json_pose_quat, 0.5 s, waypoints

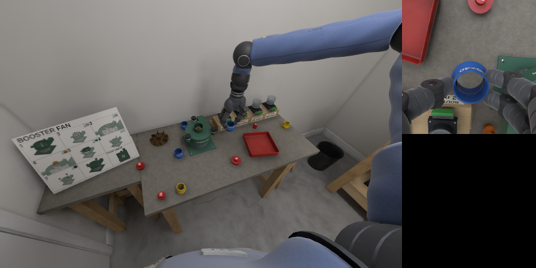R 716 -278 974, 1 1 -100, -20 98 1, 36, tips 0 -30 176, 15 29 178, -15 29 178. Base. Camera 135 -19 1536, 68 -11 -73, -16 -99 0
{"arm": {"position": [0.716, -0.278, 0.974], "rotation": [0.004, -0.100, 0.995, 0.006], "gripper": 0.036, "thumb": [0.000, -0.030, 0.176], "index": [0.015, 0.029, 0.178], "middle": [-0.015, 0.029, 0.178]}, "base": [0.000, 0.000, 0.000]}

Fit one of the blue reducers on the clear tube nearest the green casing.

{"arm": {"position": [0.853, -0.293, 1.021], "rotation": [0.004, -0.100, 0.995, 0.003], "gripper": 0.021, "thumb": [0.000, -0.011, 0.170], "index": [0.015, 0.014, 0.174], "middle": [-0.015, 0.015, 0.174]}}
